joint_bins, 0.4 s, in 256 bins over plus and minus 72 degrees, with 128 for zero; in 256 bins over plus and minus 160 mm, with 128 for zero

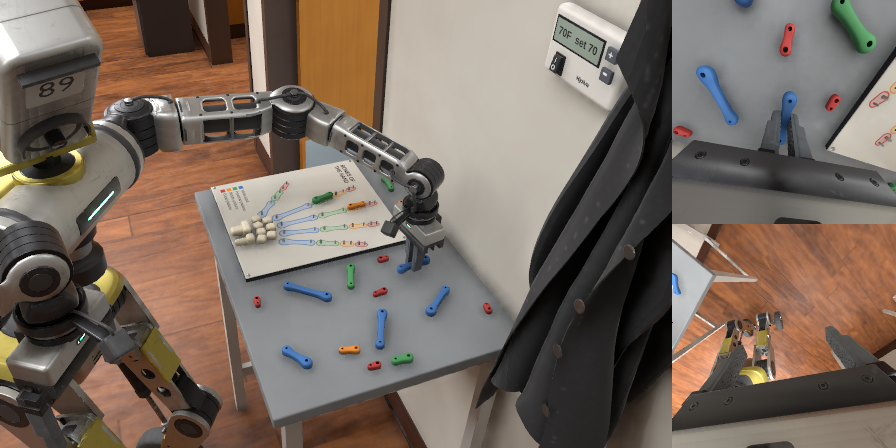R joints 5 112 28 127 -51 101 -135, 265 -305 295, 0 0 -100, 0 -100 0, 110. L joints 88 35 -103 54 -83 78 -118, 579 306 36, 0 0 -100, -68 73 0, 11. Torso joints 412. Base. Camera 644 -665 910, -18 76 -63, 97 24 1

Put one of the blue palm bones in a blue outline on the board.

128 129 128 127 129 128 128 255 138 144 122 158 128 128 180 1 126 128 128 128
